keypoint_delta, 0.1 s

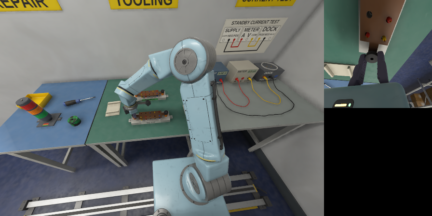R -163 522 377, 0 100 0, 51 0 -86, 25. Base. Camera 585, 0 77 64, 100 0 0

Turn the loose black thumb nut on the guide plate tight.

R493501497521500502479500498 B500500500
